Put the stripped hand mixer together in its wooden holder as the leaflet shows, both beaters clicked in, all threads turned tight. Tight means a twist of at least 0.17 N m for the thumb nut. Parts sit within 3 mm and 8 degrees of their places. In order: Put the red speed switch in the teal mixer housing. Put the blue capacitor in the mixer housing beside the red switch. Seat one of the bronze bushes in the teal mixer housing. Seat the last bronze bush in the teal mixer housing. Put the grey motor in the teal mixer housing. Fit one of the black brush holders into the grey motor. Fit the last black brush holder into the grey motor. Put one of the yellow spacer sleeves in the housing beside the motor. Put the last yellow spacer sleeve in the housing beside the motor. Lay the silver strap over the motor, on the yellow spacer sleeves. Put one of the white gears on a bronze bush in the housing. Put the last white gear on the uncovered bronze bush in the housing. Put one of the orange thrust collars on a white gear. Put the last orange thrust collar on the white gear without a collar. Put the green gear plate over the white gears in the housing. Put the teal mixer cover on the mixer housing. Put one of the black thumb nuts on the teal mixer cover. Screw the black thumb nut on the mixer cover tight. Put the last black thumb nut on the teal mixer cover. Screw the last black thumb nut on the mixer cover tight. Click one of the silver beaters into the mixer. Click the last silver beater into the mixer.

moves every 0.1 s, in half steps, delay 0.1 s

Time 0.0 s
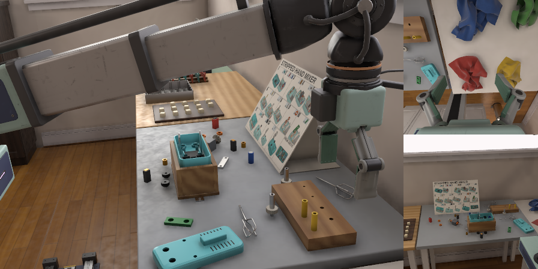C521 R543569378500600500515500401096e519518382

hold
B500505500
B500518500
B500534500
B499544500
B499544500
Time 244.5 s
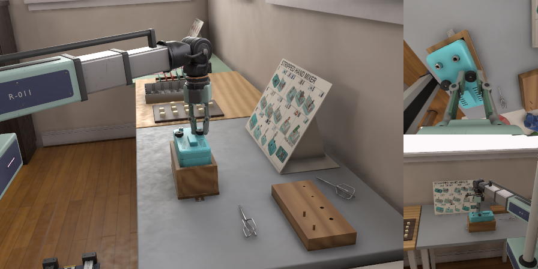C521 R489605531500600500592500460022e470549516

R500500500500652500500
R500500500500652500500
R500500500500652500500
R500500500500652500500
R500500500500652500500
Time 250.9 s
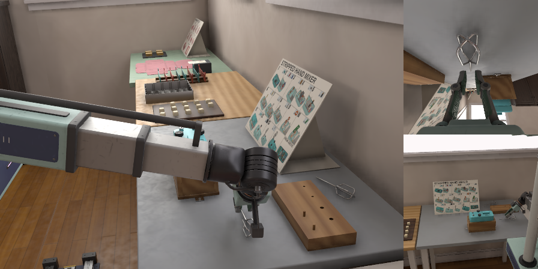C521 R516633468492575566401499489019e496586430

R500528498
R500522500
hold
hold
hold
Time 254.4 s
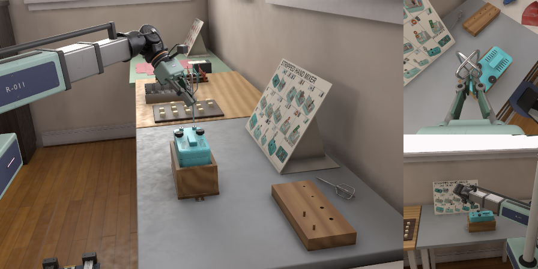C521 R483587543555574461443500418004e437547545

hold
hold
hold
R500500500502500502500
R500502502
R500506502502500504500
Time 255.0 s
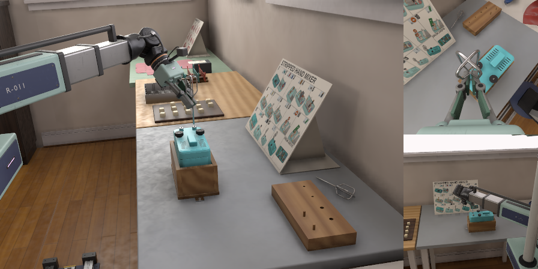C521 R483589543555574462443500418004e437548545

R500510502
R500514500
R500514500
R500516500
R500516500
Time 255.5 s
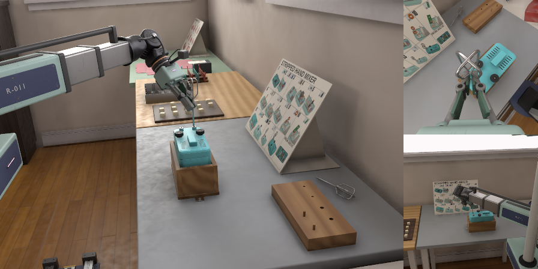C521 R483591543554575463443500418004e438549544

R500516500
R500516500
R500516500
R498518500
R500520500
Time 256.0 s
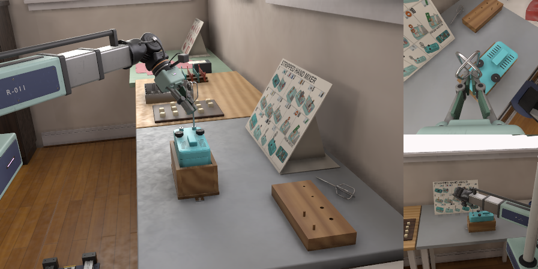C521 R483594543554575462443500418004e438551545

R500516500
R500516500
R500500500500500500500
R500498500502500502500
hold
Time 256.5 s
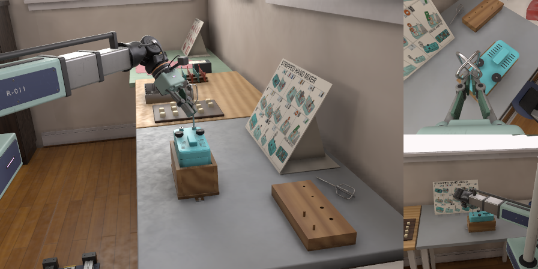C521 R483595543555575462443500418004e437553544

hold
R500500502500500500500
hold
hold
R500504500
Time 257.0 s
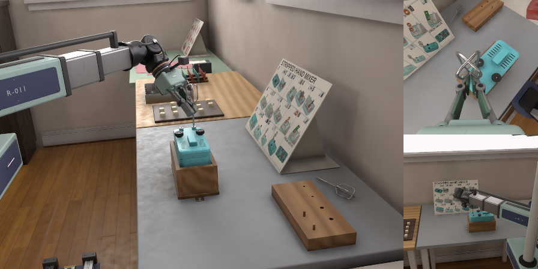C521 R483595543554575462443500418004e438553544

R502508500
R502512500
R504516500
R504520500
R504524500
hold
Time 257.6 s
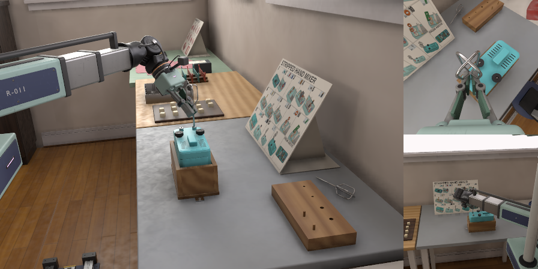C521 R483596543555575462443500418004e438554544

hold
hold
R502506500
R500502502
R500500502
R500500502500502502512
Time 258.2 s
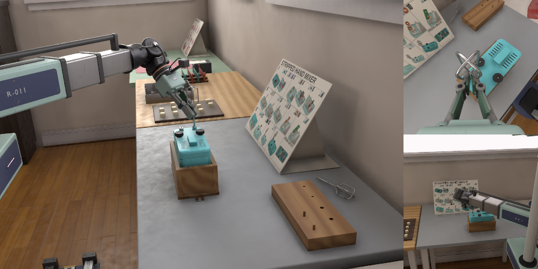C521 R483597543554575462443500418004e438554545

hold
hold
hold
hold
hold
